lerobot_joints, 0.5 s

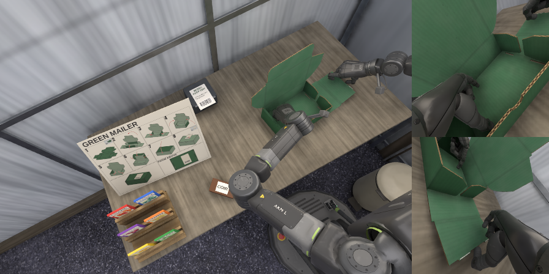R joints 72 59 -94 87 91 -24 -29, 549 -294 26, 24 -3 -97, 66 74 14, 31, tips 14 14 108, 16 78 108, 6 43 74, -10 40 66, -21 39 60. L joints 64 24 -85 95 32 -66 68, 503 8 15, -1 -5 -100, -98 21 -1, 62, tips 14 6 124, 14 -98 125, 6 -44 74, -10 -40 66, -21 -40 59. Torso joints 344. Base. Camera 178 431 1008, 39 -8 -92, -44 -89 -11
{"right_j1.pos": 72.0, "right_j2.pos": 59.1, "right_j3.pos": -94.2, "right_j4.pos": 86.7, "right_j5.pos": 90.8, "right_j6.pos": -23.7, "right_j7.pos": -28.9, "right_grip.pos": 32, "right_thumb_x.pos": 14.1, "right_thumb_y.pos": 14.3, "right_thumb_z.pos": 107.6, "right_index_x.pos": 16.1, "right_index_y.pos": 77.6, "right_index_z.pos": 107.7, "right_middle_x.pos": 6.3, "right_middle_y.pos": 43.2, "right_middle_z.pos": 74.4, "right_ring_x.pos": -9.7, "right_ring_y.pos": 40.4, "right_ring_z.pos": 66.1, "right_little_x.pos": -21.3, "right_little_y.pos": 39.2, "right_little_z.pos": 59.8, "left_j1.pos": 64.1, "left_j2.pos": 23.5, "left_j3.pos": -85.3, "left_j4.pos": 94.6, "left_j5.pos": 32.4, "left_j6.pos": -65.9, "left_j7.pos": 68.1, "left_grip.pos": 65, "left_thumb_x.pos": 13.9, "left_thumb_y.pos": 6.5, "left_thumb_z.pos": 123.9, "left_index_x.pos": 14.5, "left_index_y.pos": -97.7, "left_index_z.pos": 125.1, "left_middle_x.pos": 6.3, "left_middle_y.pos": -43.8, "left_middle_z.pos": 74.3, "left_ring_x.pos": -9.9, "left_ring_y.pos": -39.9, "left_ring_z.pos": 66.5, "left_little_x.pos": -21.0, "left_little_y.pos": -39.5, "left_little_z.pos": 59.2, "t1.pos": 343.6, "forward.pos": 0.0, "left.pos": 0.0, "turn_left.pos": 0.0}

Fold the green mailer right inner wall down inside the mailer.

{"right_j1.pos": 75.7, "right_j2.pos": 58.7, "right_j3.pos": -94.3, "right_j4.pos": 92.2, "right_j5.pos": 81.4, "right_j6.pos": -27.1, "right_j7.pos": -16.1, "right_grip.pos": 30, "right_thumb_x.pos": 19.0, "right_thumb_y.pos": 17.4, "right_thumb_z.pos": 106.5, "right_index_x.pos": 16.2, "right_index_y.pos": 77.7, "right_index_z.pos": 107.7, "right_middle_x.pos": 6.3, "right_middle_y.pos": 43.3, "right_middle_z.pos": 74.8, "right_ring_x.pos": -9.7, "right_ring_y.pos": 40.5, "right_ring_z.pos": 66.1, "right_little_x.pos": -21.6, "right_little_y.pos": 39.5, "right_little_z.pos": 59.1, "left_j1.pos": 63.5, "left_j2.pos": 23.6, "left_j3.pos": -85.7, "left_j4.pos": 94.1, "left_j5.pos": 31.8, "left_j6.pos": -65.2, "left_j7.pos": 68.2, "left_grip.pos": 49, "left_thumb_x.pos": 14.6, "left_thumb_y.pos": 2.4, "left_thumb_z.pos": 124.7, "left_index_x.pos": 15.0, "left_index_y.pos": -95.6, "left_index_z.pos": 126.1, "left_middle_x.pos": 6.3, "left_middle_y.pos": -43.9, "left_middle_z.pos": 70.0, "left_ring_x.pos": -9.9, "left_ring_y.pos": -40.9, "left_ring_z.pos": 62.4, "left_little_x.pos": -21.1, "left_little_y.pos": -39.6, "left_little_z.pos": 55.7, "t1.pos": 343.1, "forward.pos": 0.1, "left.pos": 0.1, "turn_left.pos": 0.0}
